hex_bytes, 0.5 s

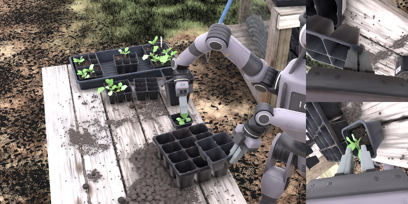R 106 1187 1673, 6 74 -66, -3 67 74, 20. L 257 1119 1287, -43 90 -1, 42 19 -89, 7. Camera 1289, -1 56 83, 100 2 0

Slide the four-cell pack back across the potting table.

8007EC77E800800800C9A800800800800800800FFF
